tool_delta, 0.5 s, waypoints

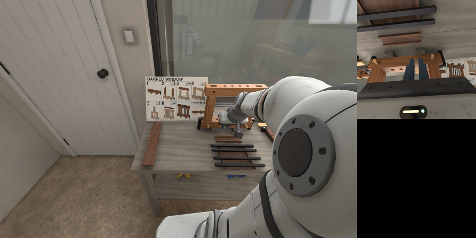R 236 416 473, 1 87 49, -100 0 2, 9. Base. Camera 1312, 0 62 79, 100 0 0

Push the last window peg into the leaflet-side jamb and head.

R415556391500500500491 B500500500
